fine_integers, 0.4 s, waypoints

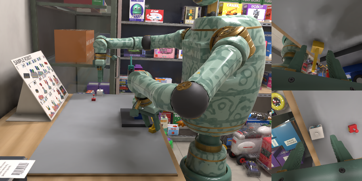R 540 -396 110, 0 0 -100, 8 100 0, 58. L 293 123 39, -31 -27 -91, 66 -75 0, 44. Base. Camera 436 1020 416, -7 -97 -25, -100 6 5
53952,-39593,11015,-1202,-31353,-59,5753,29281,12328,3880,27499,10332,-5879,4354,0,0,0

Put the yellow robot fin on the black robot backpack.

53959,-39599,11007,-1200,-31351,-60,5753,29300,12351,2656,27592,10284,-5759,0,23,16,-2
